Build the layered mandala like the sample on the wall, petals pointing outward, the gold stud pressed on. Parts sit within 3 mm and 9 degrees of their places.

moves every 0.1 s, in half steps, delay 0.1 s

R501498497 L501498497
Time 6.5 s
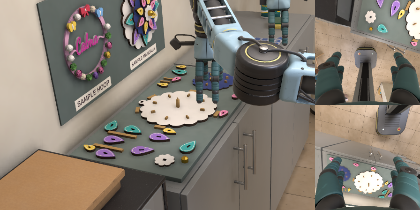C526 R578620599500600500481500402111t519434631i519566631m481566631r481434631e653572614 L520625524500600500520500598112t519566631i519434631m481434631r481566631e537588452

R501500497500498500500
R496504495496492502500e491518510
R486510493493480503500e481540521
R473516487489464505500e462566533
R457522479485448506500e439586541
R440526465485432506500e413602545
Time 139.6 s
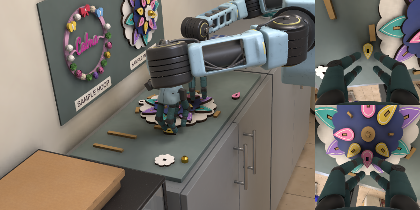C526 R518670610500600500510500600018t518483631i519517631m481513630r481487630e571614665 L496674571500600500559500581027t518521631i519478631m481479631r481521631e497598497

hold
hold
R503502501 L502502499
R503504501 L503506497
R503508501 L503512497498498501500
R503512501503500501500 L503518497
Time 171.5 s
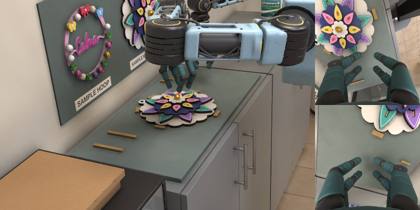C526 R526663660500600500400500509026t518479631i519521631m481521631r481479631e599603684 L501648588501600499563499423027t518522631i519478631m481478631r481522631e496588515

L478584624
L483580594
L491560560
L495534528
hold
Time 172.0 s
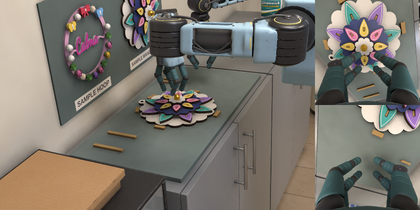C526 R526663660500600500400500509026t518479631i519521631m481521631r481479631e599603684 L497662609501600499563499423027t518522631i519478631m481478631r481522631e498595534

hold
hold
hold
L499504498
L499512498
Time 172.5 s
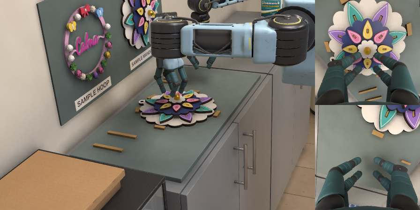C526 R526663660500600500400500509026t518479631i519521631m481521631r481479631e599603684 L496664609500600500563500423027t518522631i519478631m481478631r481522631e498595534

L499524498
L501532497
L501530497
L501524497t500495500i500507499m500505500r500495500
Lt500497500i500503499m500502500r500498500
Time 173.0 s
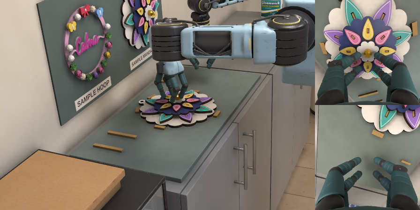C526 R526663660500600500400500509026t518479631i519521631m481521631r481479631e599603684 L496669609500600500563500423026t518521631i519479631m481479631r481521631e499598534

Lt500496499i500508498m500507499r500493499
Lt500496500i500505500m500504500r500496500
L501500497r500496500
Lt500501501i500498501m500503501r500496501
Lm500504500r500496500
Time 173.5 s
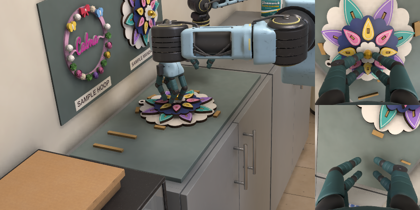C526 R526663660500600500400500509026t518479631i519521631m481521631r481479631e599603684 L496670610500600500563500423017t518517631i519484631m481485631r481515631e499598534

Lm500504500r500496500
Lt500496499i500505499m500502499r500498499
Lt500493497i500511496m500506497r500494497
Lt500490496i500515494m500510495r500489495
Li500514495m500510496
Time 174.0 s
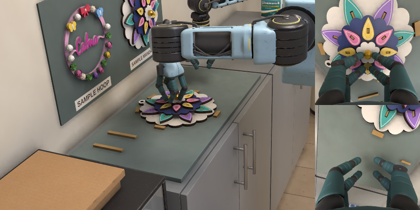C526 R526663660500600500400500509026t518479631i519521631m481521631r481479631e599603684 L496670609500600500563500423015t518516630i519485631m481492629r481508629e499598534

hold
Lm500505498r500495498
hold
hold
hold
hold
hold
hold
L501496497
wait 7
L501496497
hold
hold
hold
hold
hold
Lt500496499i500507498m500502499r500498499
Lt500499500i500500499m500499500r500499500
Lt500502500i500498500m500498500r500502500
L501496497t500504500i500496500m500496500r500504500
Lt500506500i500494500m500491501r500511501
Lt500506500m500489502r500512502
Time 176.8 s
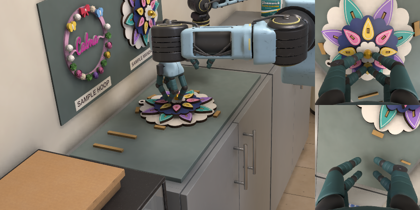C526 R526663660500600500400500509026t518479631i519521631m481521631r481479631e599603684 L496669609500600500563500423021t518519631i519482631m481491628r481508628e499598534

Lt500502500m500490502r500511502
Lm500493502
L501494497r500504501
L501486497
L502462495
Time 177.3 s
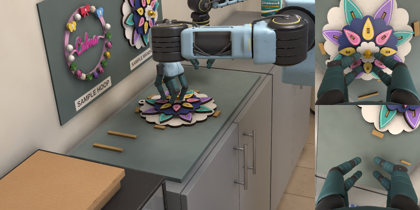C526 R526663660500600500400500509026t518479631i519521631m481521631r481479631e599603684 L496669609500600500563500423028t518522631i519478631m481479631r481521631e499598534

L504428490m500499500r500501500
L508400466
L514386435
L521400400
L527428374
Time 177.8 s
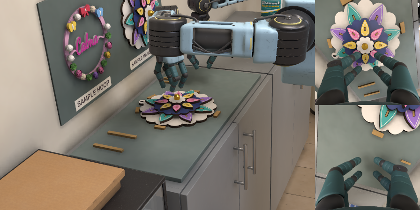C526 R526663660500600500400500509026t518479631i519521631m481521631r481479631e599603684 L497653604500600501563501423028t518522631i519478631m481478631r481522631e497589524

L529460358
L530482351e506488361
L531496352
L532504359
L527508384
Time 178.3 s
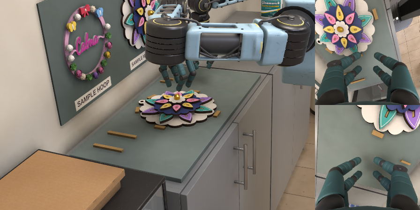C526 R526663660500600500400500509026t518479631i519521631m481521631r481479631e599603684 L503646576499600501563502423028t518522631i519478631m481478631r481522631e498587496

L520508418
L512506451
hold
hold
L503500497
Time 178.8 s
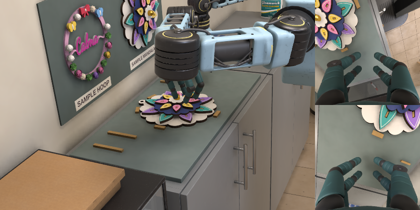C526 R526663660500600500400500509026t518479631i519521631m481521631r481479631e598603684 L506647563500600500563501423028t518522631i519478631m481478631r481522631e502588486

hold
hold
hold
hold
hold
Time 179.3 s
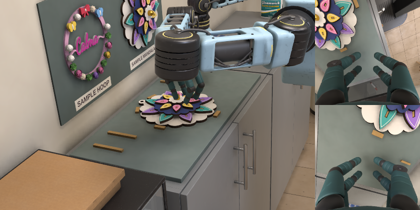C526 R526663660500600500400500509026t518479631i519521631m481521631r481479631e599603684 L506647562500600500563500423028t518522631i519478631m481478631r481522631e502588486

hold
hold
hold
hold
hold
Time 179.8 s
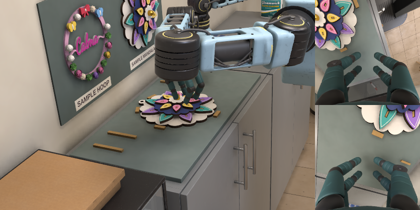C526 R526663660500600500400500509026t518479631i519521631m481521631r481479631e599603684 L506647562500600500563500423028t518522631i519478631m481478631r481522631e502588486

done
